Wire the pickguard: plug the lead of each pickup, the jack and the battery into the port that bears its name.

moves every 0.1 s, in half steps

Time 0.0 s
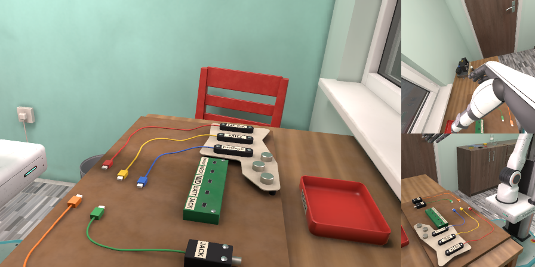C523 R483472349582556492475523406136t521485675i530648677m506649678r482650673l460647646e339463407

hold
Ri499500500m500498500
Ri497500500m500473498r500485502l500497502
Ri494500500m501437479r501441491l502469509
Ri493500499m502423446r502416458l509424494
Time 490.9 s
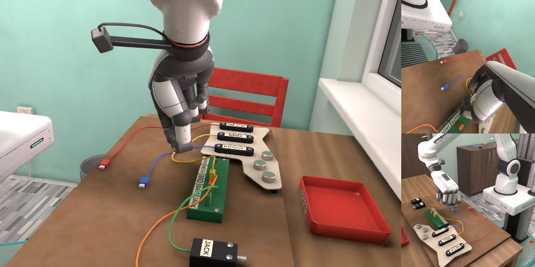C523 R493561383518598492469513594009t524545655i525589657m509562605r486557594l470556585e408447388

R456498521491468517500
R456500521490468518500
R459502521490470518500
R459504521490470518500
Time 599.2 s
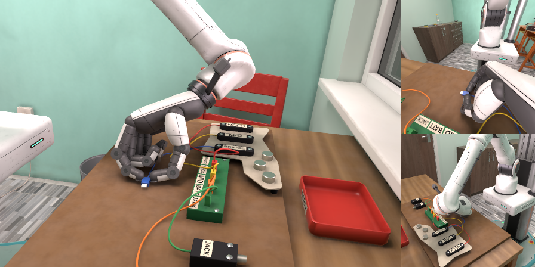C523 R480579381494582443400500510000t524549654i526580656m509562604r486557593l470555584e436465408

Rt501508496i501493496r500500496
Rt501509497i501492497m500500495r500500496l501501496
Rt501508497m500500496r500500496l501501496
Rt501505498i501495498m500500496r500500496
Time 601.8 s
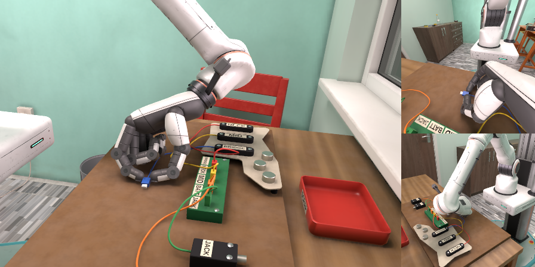C523 R480579381494582443400500510003t525548655i526581657m509564590r486561579l469559572e436465408

Rt500497500
Rt500498500i500503500m500500501r500499502l500499501
Rt500501500m500499507r500498506l501498505
Ri499502499m500497510r500498505l501498504
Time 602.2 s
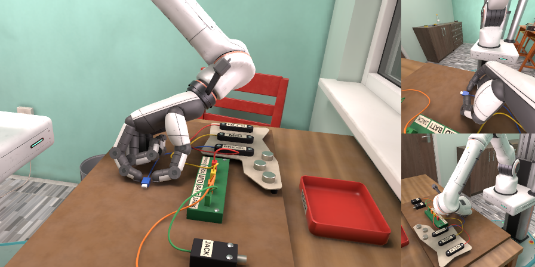C523 R480579381494582443400500510006t524546655i526584657m509564591r486560580l468559573e436465408

Rm500498511r500498509l501498507
Rm500500503
R499498499m500500503r500499507l500500504
Rm500500503r500500503l501500502
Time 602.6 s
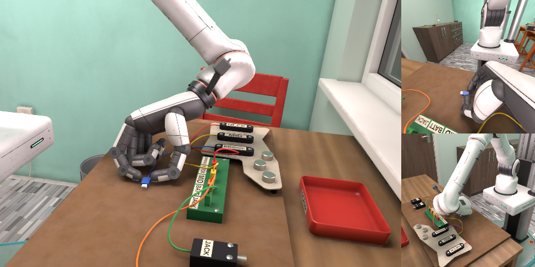C523 R480579381494582443400500510004t525548655i525586657m509562600r486558591l469556581e436465408

R497498497m500500503r500500503l501500502
R497498497m500501503r500499502l501500502
Rl500500502
R499498499l500499502
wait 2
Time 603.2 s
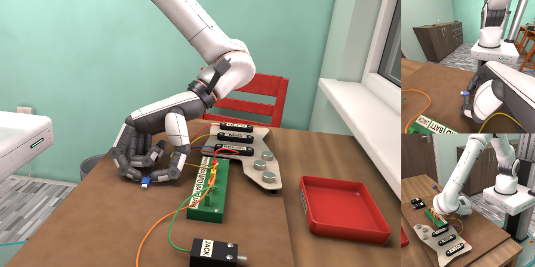C523 R480579380494582443400500510004t525548655i525586657m509562605r486557594l469555584e436465408

Rt500505500i501495500
R497498497
Ri501495500
Rt500499500i500499500
Rt500502498i500497498m500500499r500501498l501500499
R499500499t501506496i501494496m500499495r500500496l501501496
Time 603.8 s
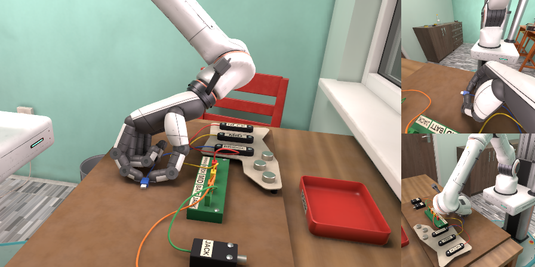C523 R480579380494582443400500510000t524551655i526582657m509562605r486557594l469555584e436465408

Rt501508496i501492496r500500496
Rm500500495r500500496l501501496
Rt500506498i501494498m500500495r500500496l501501496
Rr500500496
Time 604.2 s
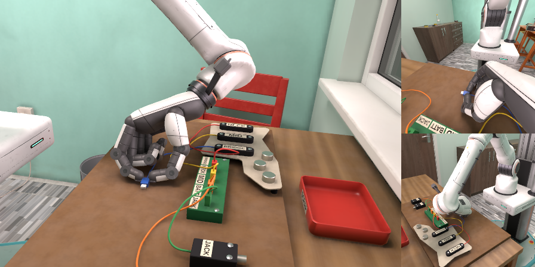C523 R480579380494582443400500510000t525551654i526581656m509562598r486557588l470557579e436465408

Ri501494497m500500496r500501496l500501497
Rt501507497i501493497m500500496r500501496l500501497
Rt501508496i502492496m500500496r500501496l500501497
Rm500501496r499501496l500501497
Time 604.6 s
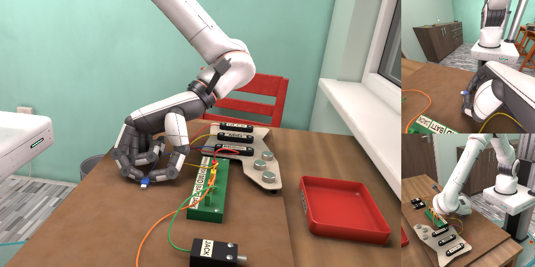C523 R480579380494582443400500510000t525551654i526581657m510562593r486558583l470558575e436465408

Rl500501497
Rt500506498i500495497m500502498r499502498
Rt500505498m500502498r500502498
Rt500504499i500496498r500502499
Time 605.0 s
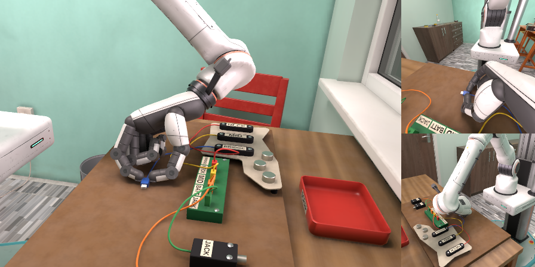C523 R480579380494582443400500510000t525551654i526581656m509564590r486559580l469559572e436465408

Ri501495498r500502499
R499498499t501506497i501494497
R499496499t501507497i501493497
R499492499t501506497i501494497
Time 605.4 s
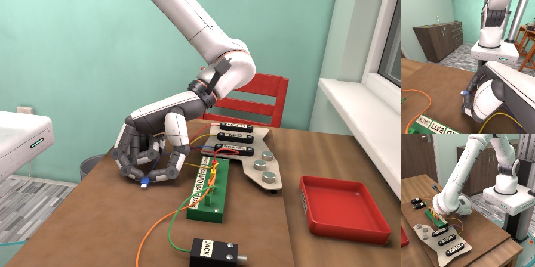C523 R480579380494582443400500510000t525551654i526581656m509564589r486561580l469559572e436465408

R497488500t500503498i500497498
R497486500
R499486499m500499501l500500501
R499486499
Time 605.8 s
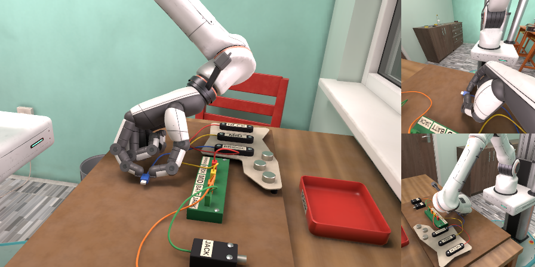C523 R480577380494582443400500510000t525551654i526581656m509564589r486561580l469559572e435464408

R499484499
R499486499
hold
hold
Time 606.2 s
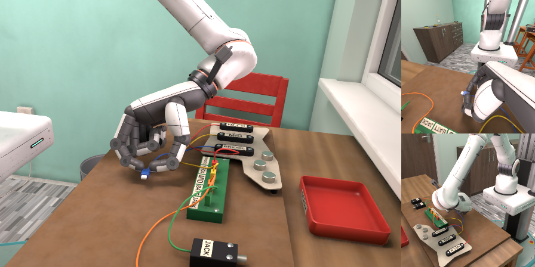C523 R480574380494582443400500510000t524551654i526581656m509563590r486561580l469559573e434463408

hold
R494504500499508499500
R492510500499516499500
R492514500500518500500
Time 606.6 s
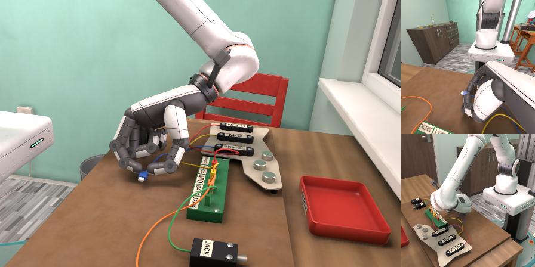C523 R479576380491582443401500516000t524551654i526581656m509563590r486561580l469559573e435464407

R494514500500516500500
R494512500500514500500
R494510500501510499500
R496506499
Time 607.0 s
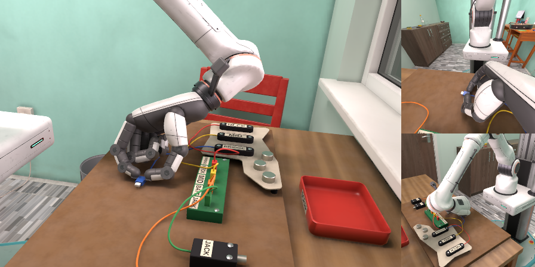C523 R478579381485582444403500526000t524551654i526581656m509563590r486561580l469559573e438466405

R497504500
hold
R499500499
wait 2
Rt501504499i501496499r500500501
hold
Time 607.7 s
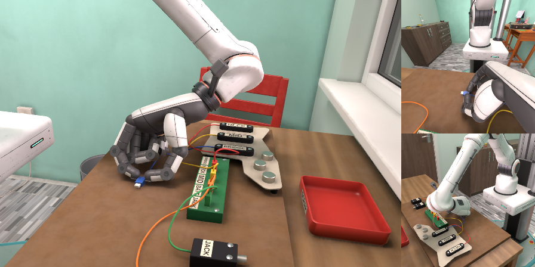C523 R478579381485582445404500526000t525551654i526581656m509563590r486561580l469559573e438466405

R499500499500502500500t500503499i500497499r499500500
Rt500501500i500499500r500500499
R499500499500500500500t500499500i500501500
Rt500498500i500502500
Rt500497500i500503500
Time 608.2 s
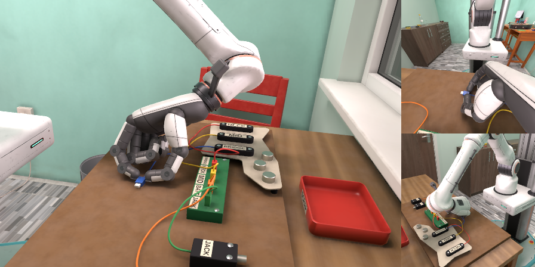C523 R478579381485582445404500527001t525550654i526582656m509563590r486561580l469559573e438466405

Rt500497500
hold
Ri499502500m500499507r500499502l500499502
Rm500499508r500497509l501496505
Rm499500509r500499507l501499506
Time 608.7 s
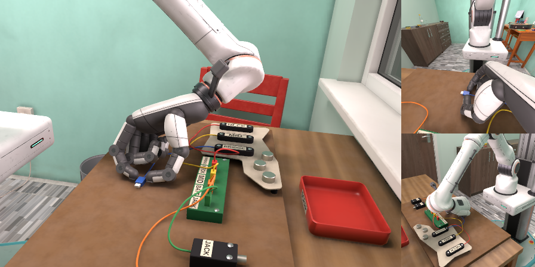C523 R478579381485582445404500527005t525547654i525585656m510562595r486559583l469557575e438467405

Rm499499509r500499504l501499504
Rr500500503l501500502
Rl500500502
Rm500501502r500500503l500500502
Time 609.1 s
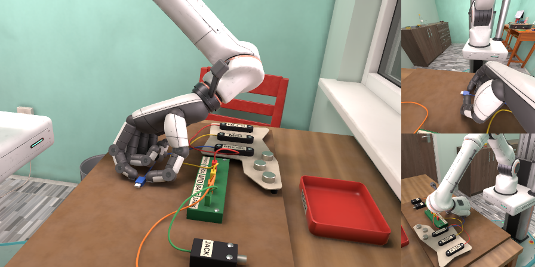C523 R478579381485582445404500527005t525547654i525586657m509561604r486558589l469556580e438466405

Rm500501502r500500503l500500502
Rl501500502
Rr500499502l501500502
R497498500500498500500r500499502l501500502
R497498500500490500500
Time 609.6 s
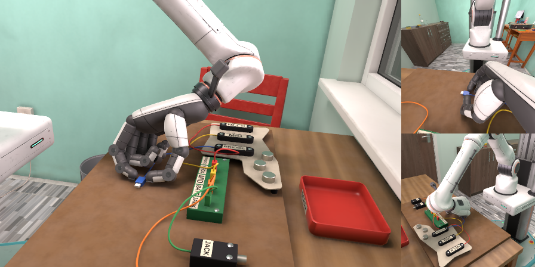C523 R478579381485582445404500527005t525547654i525586657m509562605r486558592l470556583e438466405

R499498501500480500500l500499502
R497498503503478500500
R497498503503480500500
R497498500500484500500
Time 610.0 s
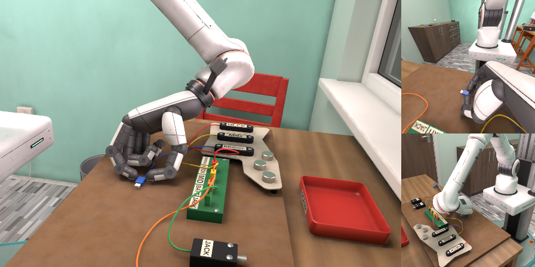C523 R478579381494583444401500511005t525547654i525586657m509562605r486557594l469555585e435464408

R499500501500490500500
hold
R499500499500498500500
R499502499
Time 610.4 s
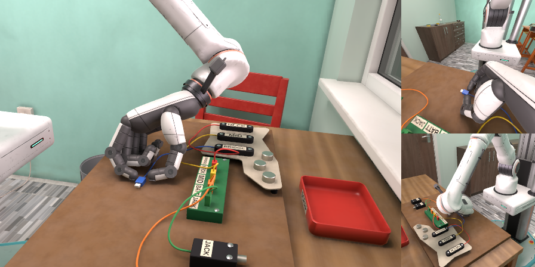C523 R478580381496582443400500506005t525547654i525586657m509562605r486557594l469555585e435463409

hold
R499498499t499500501
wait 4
Rt499499501
hold
R496500499
R493500498
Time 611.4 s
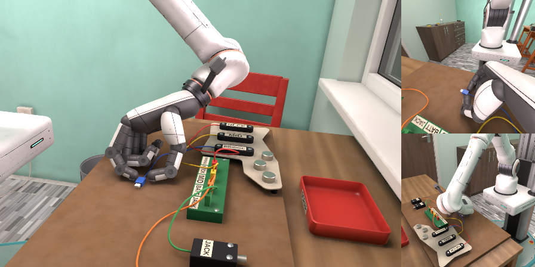C523 R478579382497582443400500506005t525547655i525586657m509562605r486557594l469555585e434463409

R492500497t499499500
R492500497
hold
hold
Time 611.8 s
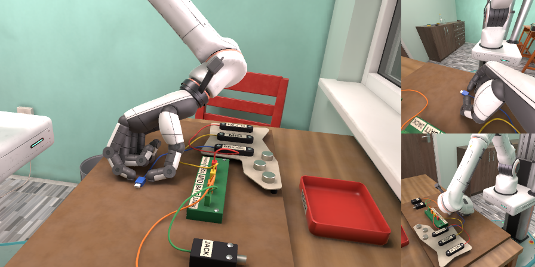C523 R477579381497582443400500506006t524546655i525586657m509562605r486557594l469555585e434463409

Rt499501500
hold
Rt500502500i501499500
Rt500506500i501495500
hold
Ri500495500
Rt500503500i500495500
Rt500501498i500498498m500500499l501500499
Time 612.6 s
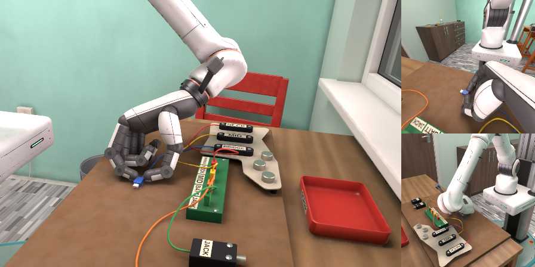C523 R477579381496582443400500506000t525551655i526581657m509562605r486557594l469555585e434463409

Rt500502498i500497498m500500497r500500497l501501497
Rt500504498i501495498m500500496r500500496l501500496
Ri501496499m500500495r500500496l500500496
Rm500500495r500500496l500500496
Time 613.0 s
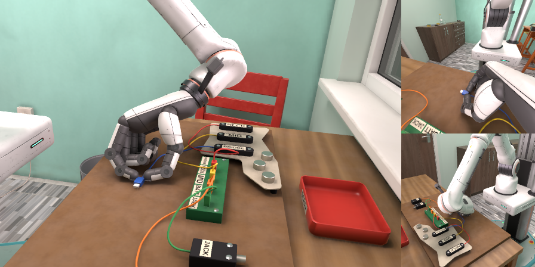C523 R477580381496582443400500506000t525551655i526580657m509562600r486557589l470556580e434463409

Rm500500496r499500496
Rm500500496r499500496l501501497
Rm500500496r500501496l501501497
hold
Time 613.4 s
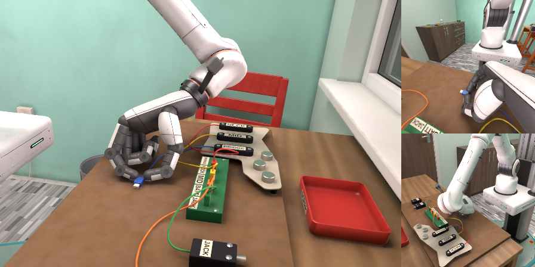C523 R477580381496582443400500506000t525551655i526580657m509562595r486558584l470557576e434463409

Rm500501497r500502498l500501498
hold
Rr499502498l500501499
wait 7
Ri500496498r500500501l501500501
Rm500500502
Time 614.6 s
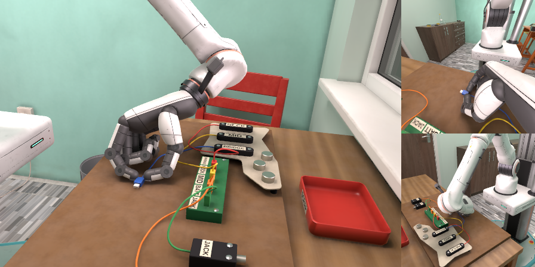C523 R477580381496582443400500506000t525551655i526580657m509563593r486560583l469558575e434463409

Rr500499502l501499502
Rm500500502
Rm500500502
Rr500500501l500500501
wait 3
R499496499
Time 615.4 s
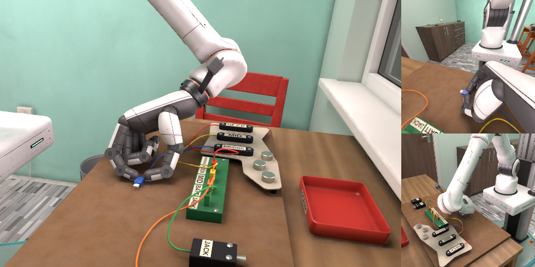C523 R477579381496582443400500506000t525551655i526580657m509563596r486559585l469557577e434463409

R499494499
R499490499m500500499r500500499l501500499
R499488499
R499486499t501505498i501496498m500500497r500501497l501501498
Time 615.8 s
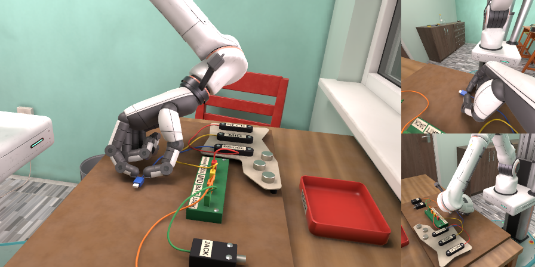C523 R477578381496582444400500506000t525551655i526580656m509563595r486559584l470557576e433462409

R497486500m500501496r500501497l500501498
R497486500r499501497l500501497
R499486499t500504498m500501498r499501497l500501498
R497490497m500500499
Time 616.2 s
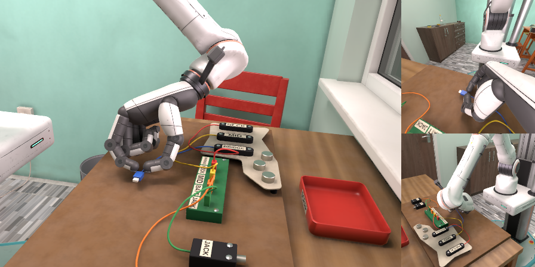C523 R477575381497582444400500506000t525552655i526580656m509564591r485560581l469559573e432461408

hold
hold
hold
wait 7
R500488500503502497500
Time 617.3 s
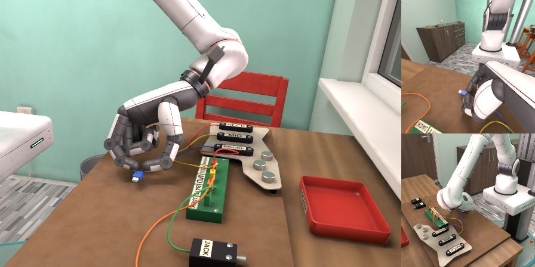C523 R477575381496582443400500506000t524552655i526580656m509563590r485560580l469559573e432461408

R501478501507506496500
R504476501516512493500
R506480500524518490500
R507482499527520488500t501504498
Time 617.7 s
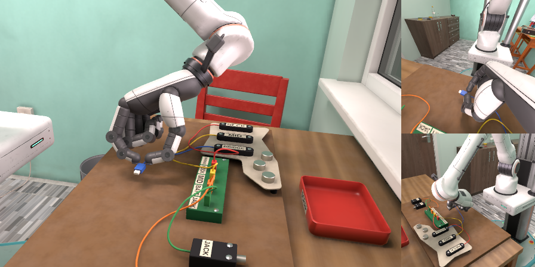C523 R478571382496587451401503513000t524552655i526580656m509563590r485560580l469559573e428457405

R507482502528520486500t501505498i501495498m500500499
R508484503526522486500t501504498i501496498r500501499
R511484503524522485500
R511484503524520485500i500496498
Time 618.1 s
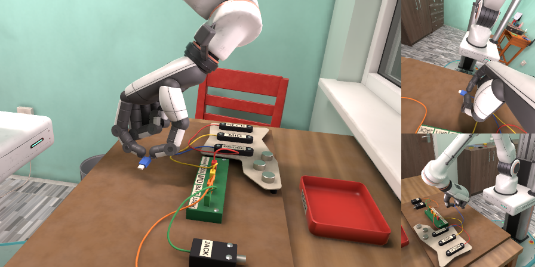C523 R481567384501596472406510532000t525552655i526580657m509563589r485561580l469559573e423454399

R510484504526520483500t500505498i500495498
R513486504524520482500i501494497
R514486506524522482500t501505498i501495498l500500499
R514486506521522482500t501506497i501495497
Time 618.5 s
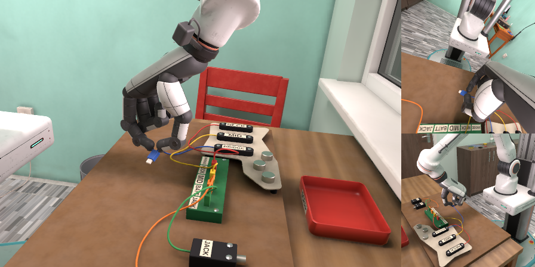C523 R485564386510599489414514549000t524552655i526579657m509563589r486561580l469559573e417450394

R516486504520522480500t501505498
R515488507521520479500t501506497
R517488506521522479500t501507497i501494497
R517490506520522480500i501493496
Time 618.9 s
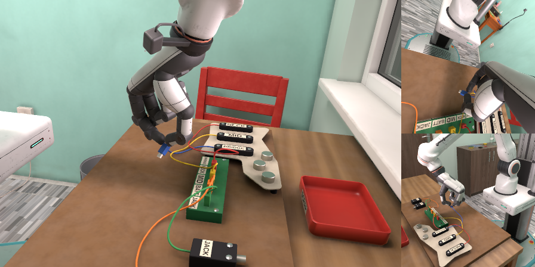C523 R490561388525597502426518565000t525552655i526579657m509563589r486561579l468559572e411447391

R518490507519522479500i501494497
R517492509517524478500i501493496
R517490509517524478500t501509496i501492496
R517492509516524479500
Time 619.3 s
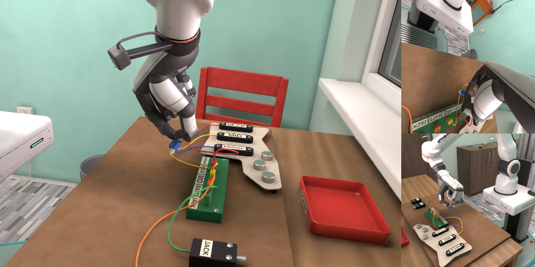C523 R495560389539592508440519578000t525552655i526579657m509563589r486561579l468559572e405445390

R520492509514524478500t501508496i501493496m500501499
R520494509514524478500i501492496
R517496509514526478500t502509496
R518496507512526478500i502491496
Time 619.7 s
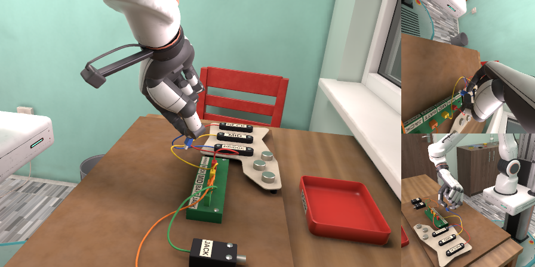C523 R500558391555583509459518589000t525552655i526579657m509564589r486561579l468559572e398443390

R517498509512526478500t501510496
R518498510512526478500
R518500507510526479500
R518502507510528479500
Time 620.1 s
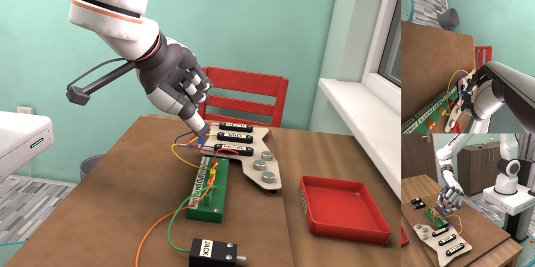C523 R506557392570571501484514598000t525552655i526580657m509564588r486561579l468559572e393441392

R517504509510528479500
R514504509509530480500
R514506506509528483500t501510495i501490494
R515512507504518487500
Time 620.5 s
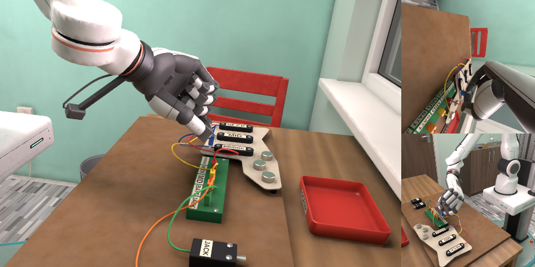C523 R510558393578562489508508599000t524552655i526580657m509564588r486561579l468559572e390440394

R517520506502510493500
R514520503501504496500
R508518503
R503510503t501509496i502491496
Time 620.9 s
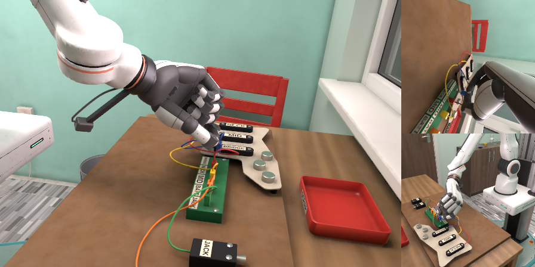C523 R514562393579559486513506599000t524552655i526580657m509564588r486561579l468559572e395442393

Rt500506497i501494497
Rt500505497m500500501
Rt500505498l501500501
Rm500499501
